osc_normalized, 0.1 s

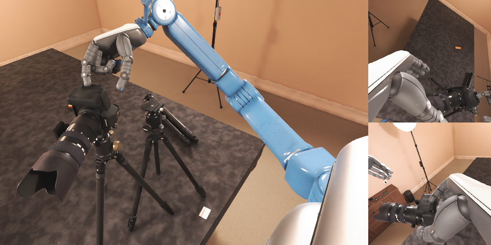R 738 -147 1612, -33 68 -65, 90 43 0, 51, tips 21 17 177, 21 116 178, 9 62 106, -14 57 94, -30 55 85. L 722 188 1691, -2 -85 -52, -79 -31 53, 136, tips 21 15 175, 30 -149 177, 6 -149 178, -18 -150 173, -40 -147 146. Camera 202 214 1980, 43 -62 -65, -81 -58 1

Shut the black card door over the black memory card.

[0.006, -0.004, -0.007, 0.000, 0.000, 0.000, 0.25, 0.000, 0.000, 0.000, 0.000, 0.000, 0.000, 0.000, 0.000, 0.000, 0.000, 0.000, 0.000, 0.000, 0.000, 0.000, 0.000, 0.000, 0.000, 0.000, 0.000, 0.000, -1.00, 0.000, 0.000, 0.000, 0.000, 0.000, 0.000, 0.000, 0.000, 0.000, 0.000, 0.000, 0.000, 0.000, 0.000, 0.000]
